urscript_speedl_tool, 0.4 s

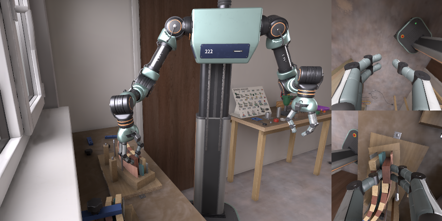R -135 395 770, 12 99 11, -73 16 -66, 12, tips 0 -15 145, 12 14 146, -12 14 146. L 566 303 825, 0 100 0, -61 -1 80, 23, tips 0 21 145, 12 -19 146, -12 -19 146. Base. Camera 1320, 0 25 97, 100 1 0

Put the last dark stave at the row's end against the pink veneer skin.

speedl(in_tool([0.000, 0.004, 0.026, 0.00, 0.00, 0.00]), a=5) # right
rq_move(255) # right
set_thumb([0.000, 0.000, 0.000]) # right
set_index([0.000, 0.000, 0.000]) # right
set_middle([0.000, 0.000, 0.000]) # right
speedl(in_tool([0.000, 0.000, 0.000, 0.00, 0.00, 0.00]), a=5) # left
rq_move(206) # left
set_thumb([0.000, 0.000, 0.000]) # left
set_index([0.000, 0.000, 0.000]) # left
set_middle([0.000, 0.000, 0.000]) # left
set_base([0.000, 0.000, 0.000])
